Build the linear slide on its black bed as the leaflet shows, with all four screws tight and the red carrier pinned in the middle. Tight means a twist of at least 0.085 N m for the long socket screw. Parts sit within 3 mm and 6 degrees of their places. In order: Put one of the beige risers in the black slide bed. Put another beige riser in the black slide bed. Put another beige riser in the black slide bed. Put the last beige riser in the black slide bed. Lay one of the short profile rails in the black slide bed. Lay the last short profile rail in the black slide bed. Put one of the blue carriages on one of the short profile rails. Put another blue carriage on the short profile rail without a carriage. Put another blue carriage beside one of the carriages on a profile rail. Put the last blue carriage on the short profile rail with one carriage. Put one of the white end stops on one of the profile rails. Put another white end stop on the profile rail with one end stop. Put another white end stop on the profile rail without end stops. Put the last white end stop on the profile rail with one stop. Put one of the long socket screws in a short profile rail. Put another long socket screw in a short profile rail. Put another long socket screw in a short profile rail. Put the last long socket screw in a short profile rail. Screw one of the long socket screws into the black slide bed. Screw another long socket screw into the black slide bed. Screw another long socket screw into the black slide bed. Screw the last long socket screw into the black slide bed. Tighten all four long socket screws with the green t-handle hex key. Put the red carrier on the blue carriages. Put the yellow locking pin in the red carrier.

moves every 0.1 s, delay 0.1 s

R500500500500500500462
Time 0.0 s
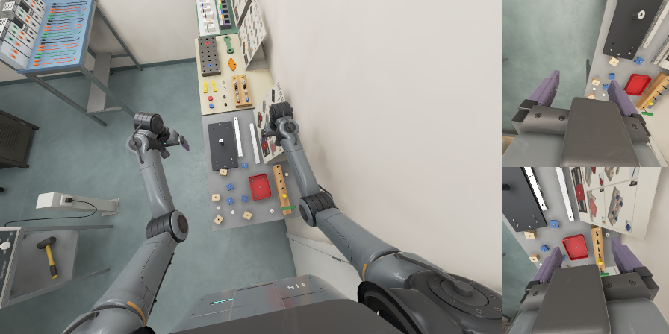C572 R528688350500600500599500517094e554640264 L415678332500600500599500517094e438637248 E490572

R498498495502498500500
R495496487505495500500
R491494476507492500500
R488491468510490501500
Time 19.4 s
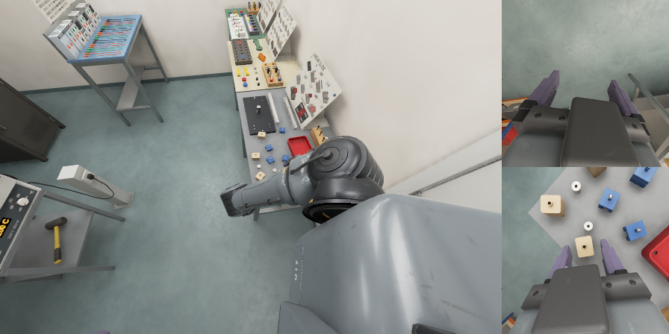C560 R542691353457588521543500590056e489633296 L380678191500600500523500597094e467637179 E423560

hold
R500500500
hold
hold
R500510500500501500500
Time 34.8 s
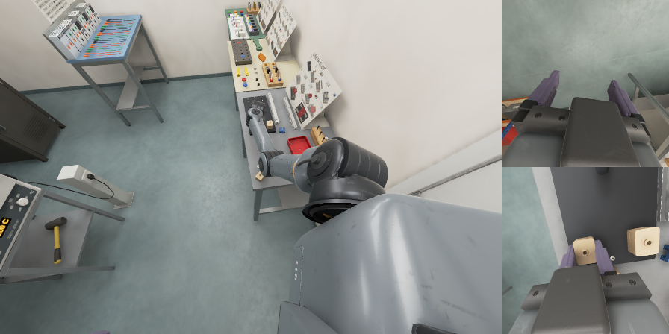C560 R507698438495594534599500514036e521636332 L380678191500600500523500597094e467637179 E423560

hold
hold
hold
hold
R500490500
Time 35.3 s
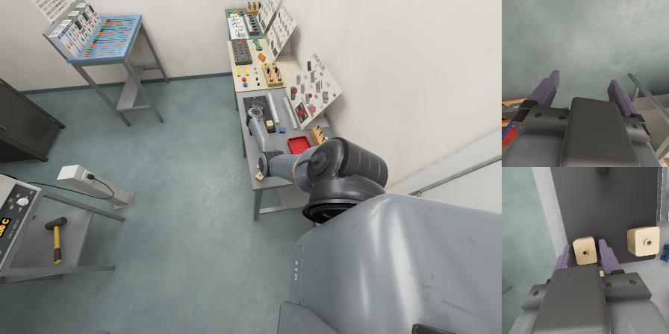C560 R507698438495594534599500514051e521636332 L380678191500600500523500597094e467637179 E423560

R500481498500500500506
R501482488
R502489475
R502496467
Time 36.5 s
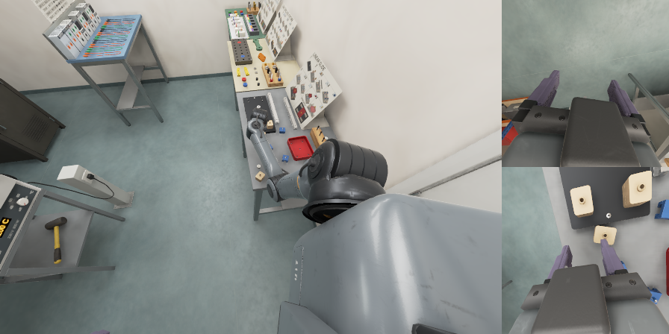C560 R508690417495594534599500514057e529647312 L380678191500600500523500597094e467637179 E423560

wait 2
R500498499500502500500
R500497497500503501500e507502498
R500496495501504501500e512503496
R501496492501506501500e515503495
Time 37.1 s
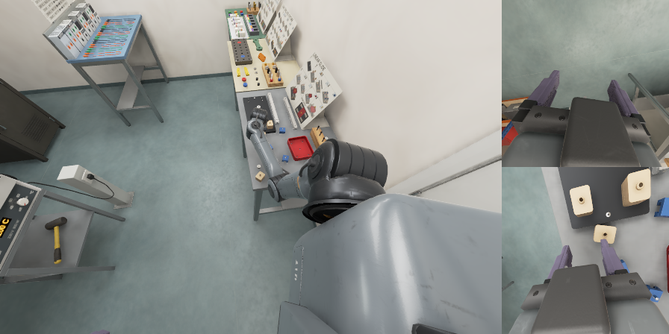C560 R508689416496594535599501510057e532648311 L380678191500600500523500597094e467637179 E423560

R500495489500508501500e518503494
R499495486500509501500e521504494
R499495483500509502500e523504492
R499496479499510502500e525503491
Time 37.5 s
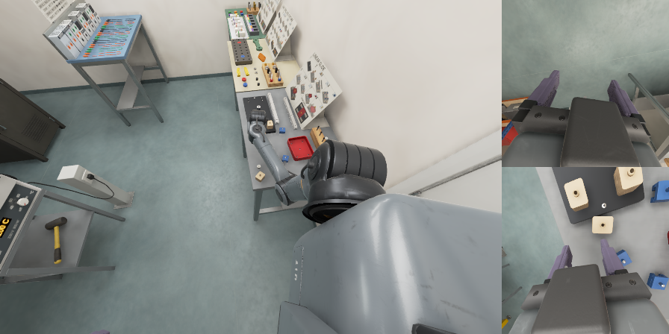C560 R507687410499593536600502498057e541650308 L380678191500600500523500597094e467638179 E423560

R499497475499511501500e527501491
R499499472499511501500e527500490
R500500468499511500500e527499489
R502501465498511500500
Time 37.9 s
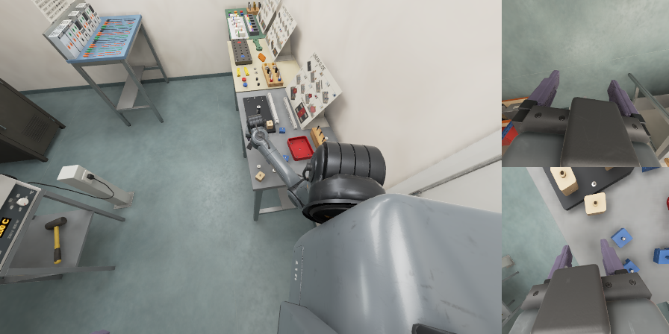C560 R507686399503594535598503481057e554649304 L380678191500600500523500597094e467637179 E423560

R504502465499511500500
R504503465499511500500e525497491
R506502466499511499500e522497490
R507502469499510499500e520496491
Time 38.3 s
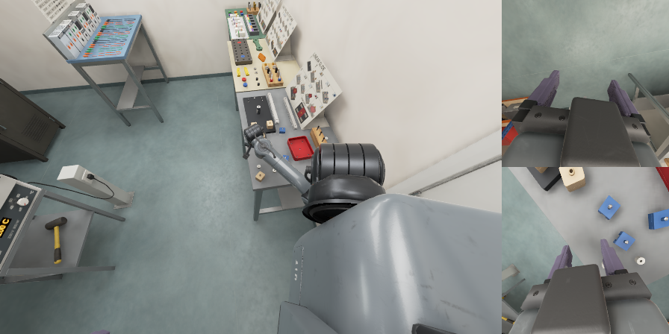C560 R508687383510594532594502465057e566648300 L380678191500600500523500597094e467638179 E423560

R507502473499508499500e517495493
R506501477500507499500e514496494
R505501481500505499500e511497495
R504501487500504499500e507498496
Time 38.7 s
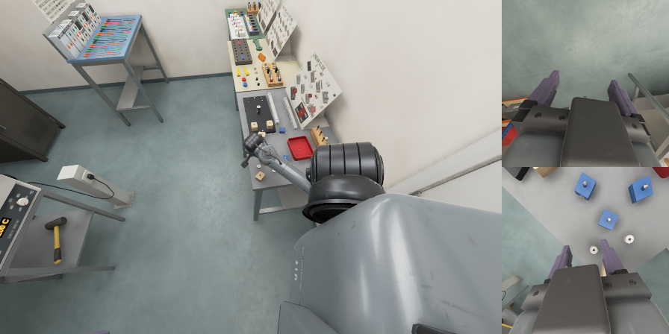C560 R511687372515594531589501455057e572646298 L380678191500600500523500597094e467637179 E423560

R502500493e503499497
Re501500499
R500500499
hold
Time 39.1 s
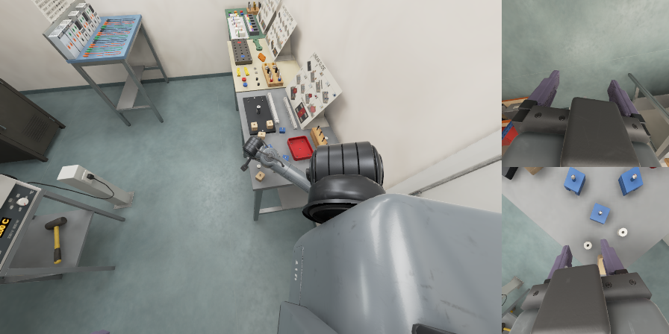C560 R512687369517594530587500452057e574645297 L380678191500600500523500597094e467637179 E423560

hold
R501501492499503500500
R502502482499505500500
R502504473500507500500
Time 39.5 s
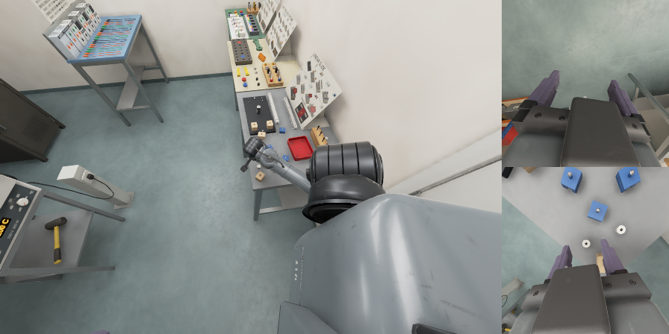C560 R512688366518594529586500449057e574645296 L380678191500600500523500597094e467637179 E423560

R503504469500508500500
R503504472500508500500
R502504478500506500500
R501505487500503500500
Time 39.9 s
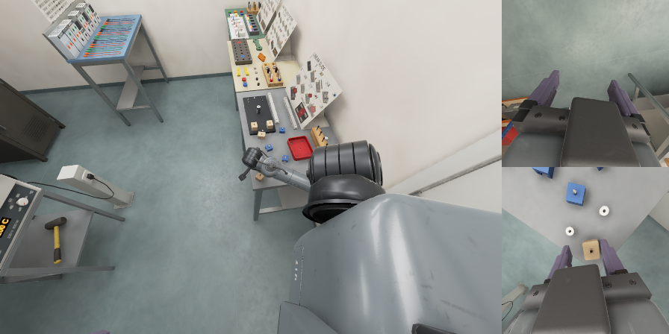C560 R513690353521594527579500439057e583641297 L380678191500600500523500597094e467637179 E423560

R500507494
R500505498
hold
hold
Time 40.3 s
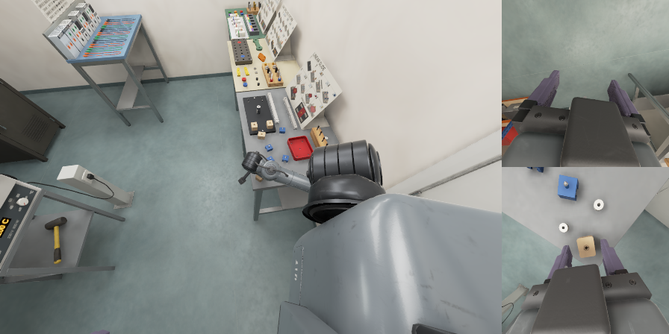C560 R513691351521594527579500438057e583640298 L380678191500600500523500597094e467637179 E423560

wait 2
R500510500
R500519500
R500520500
R500517500
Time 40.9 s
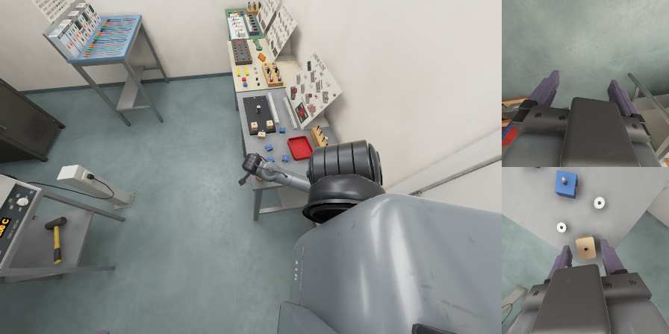C560 R513697351521594527579500438057e583641298 L380678191500600500523500597094e467637179 E423560

R500511500
R499506500500500501460
R499503500500500500460
R500501500500500500460
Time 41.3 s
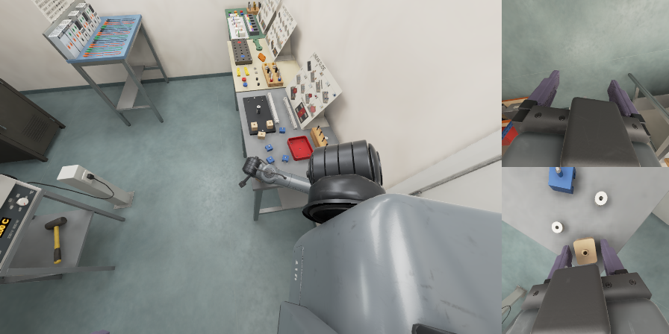C560 R513701351521594527579500438057e583641298 L380678191500600500523500597094e467637179 E423560

hold
R500500500500500500460
R500500500500500500461
hold
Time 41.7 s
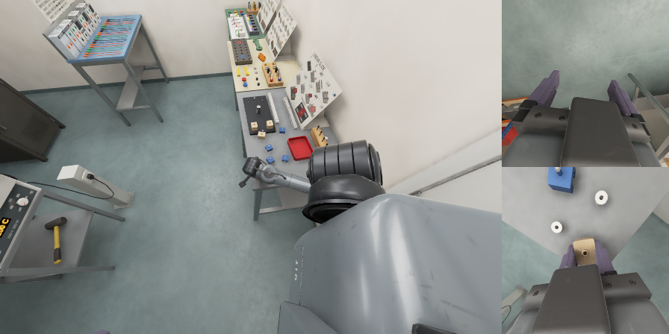C560 R513701351521594527579500438036e583641298 L380678191500600500523500597094e467637179 E423560

hold
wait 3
R500496500
R500490501
R499482511500498500500
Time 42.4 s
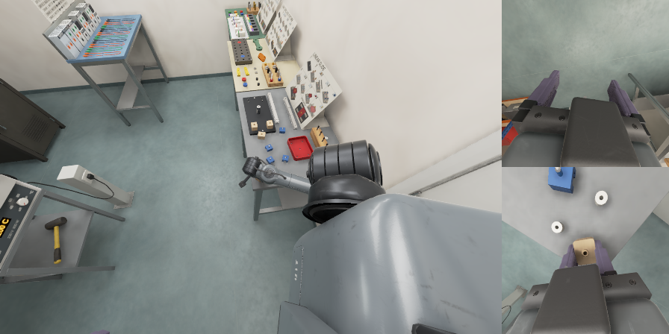C560 R513700351521594527579500438035e583641298 L380678191500600500523500597094e467637179 E423560

R498475522499496500500
R496470531500496500500
R495470537500495500500
R495472541500494499500
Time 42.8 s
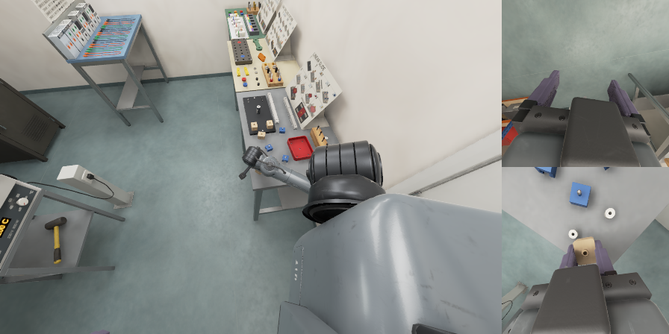C560 R512689362519594528582500443035e575645297 L380678191500600500523500597094e467637179 E423560

R495476543501494499500
R495482546501493500500
R495488548500492500500
R494494549500492500500
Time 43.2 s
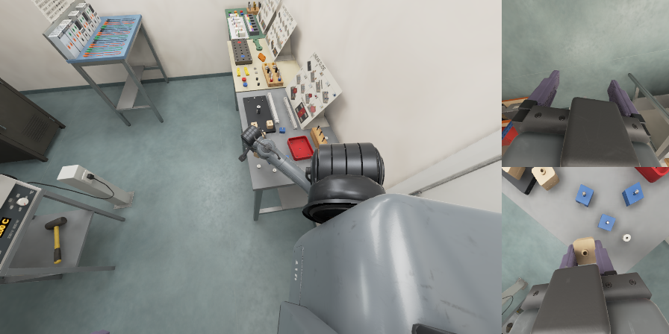C560 R510680379517594529587500450035e565647302 L380678191500600500523500597094e467637179 E423560

R494497550501493500500
R494499549501493500500
R494500549501493500500
R494500548501493500500
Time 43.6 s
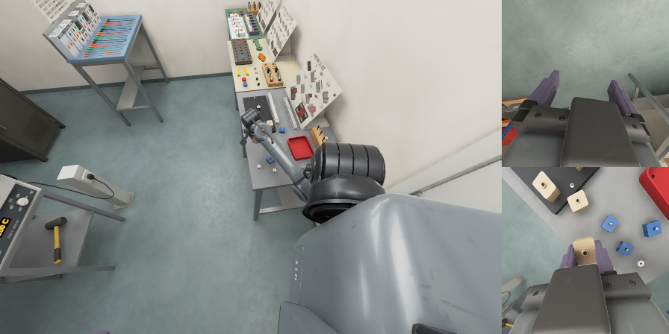C560 R508678403513594531592500462035e550646316 L380678191500600500523500597094e467637179 E423560

R495499545501493500500
R496499539501494500500
R496500531501495500500
R497500522501496500500
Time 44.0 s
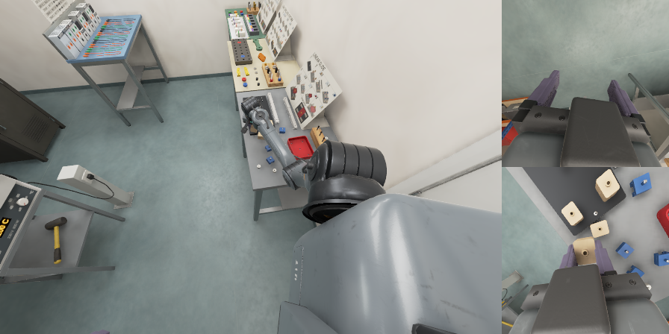C560 R506678420510594532595500470035e544643325 L380678191500600500523500597094e467637179 E423560

R498500514
hold
R500500501
hold
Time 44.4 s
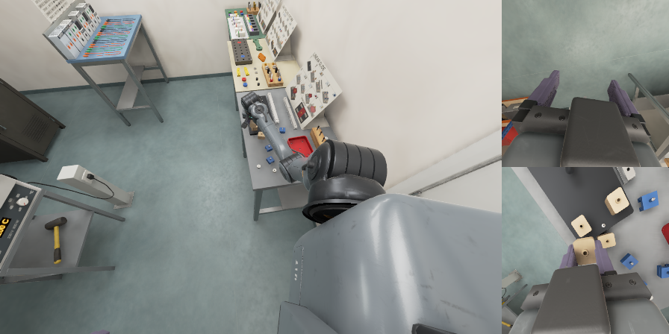C560 R505678427509594533596500473035e541640329 L380678191500600500523500597094e467637179 E423560

hold
B500499500
B503493500
B508482500
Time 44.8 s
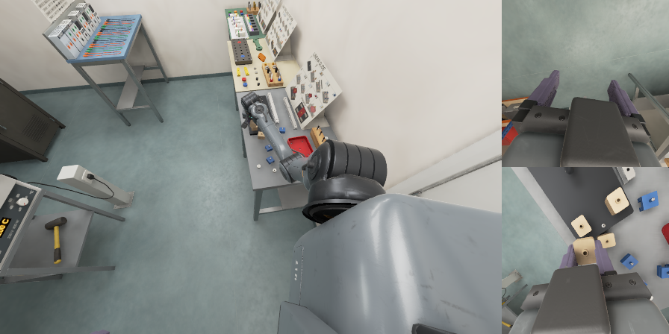C560 R505678427509594533596500473035e542640329 L380678191500600500523500597094e467637179 E423560

B513468500
B517457501
B520450501
B521446501
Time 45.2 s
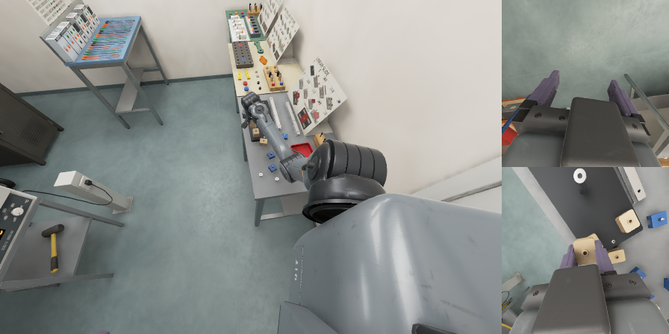C559 R502678435509594533597500475035e539640338 L380678197500600500522500598094e467637186 E423560

B522446501
B521449501
B518455500
B514465500
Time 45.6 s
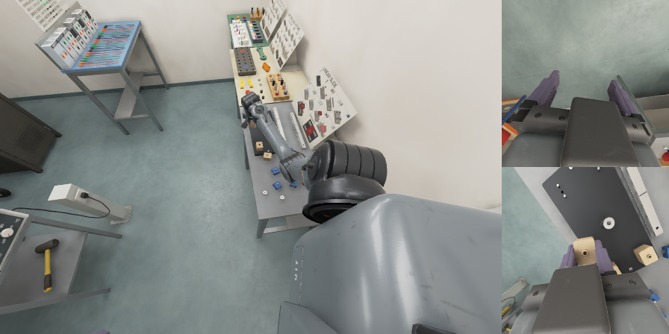C560 R505679433509594533597500474035e542641335 L381679196500600500523500597094e468638184 E423560

R501502498 B509477500
B504490501
hold
hold
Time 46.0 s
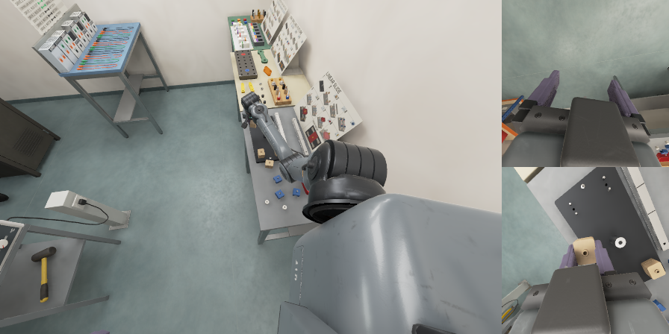C560 R504679424509594533597500475035e542641327 L384679185500600500521500598094e470638175 E423560

hold
hold
hold
hold
